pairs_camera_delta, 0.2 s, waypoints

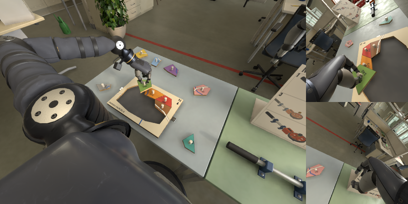R 389 -142 377, 0 57 82, 71 -58 40, 12, tips 15 28 124, 16 66 126, 6 43 74, -10 40 66, -21 39 60. L -48 -110 657, 0 56 83, -100 -6 4, 2, tips 15 -34 125, 16 -59 125, 6 -45 66, -10 -42 59, -22 -40 54. Base. Head 45 55. Camera 560, 0 -57 -82

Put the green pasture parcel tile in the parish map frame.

R: position x=+0 y=+1 z=+0 grip=+1 thumb thumb_x=+0 thumb_y=+0 thumb_z=+1 index index_x=+0 index_y=+0 index_z=+0 middle middle_x=+0 middle_y=+0 middle_z=+0 ring ring_x=+0 ring_y=+0 ring_z=+0 little little_x=+0 little_y=+0 little_z=+0 | L: position x=+22 y=+53 z=-36 rotation rx=-1.0 ry=+9.7 rz=+13.9 grip=-2 thumb thumb_x=+1 thumb_y=-7 thumb_z=-2 index index_x=+1 index_y=+7 index_z=-2 middle middle_x=+0 middle_y=+0 middle_z=+0 ring ring_x=+0 ring_y=+1 ring_z=+1 little little_x=+0 little_y=+0 little_z=+1
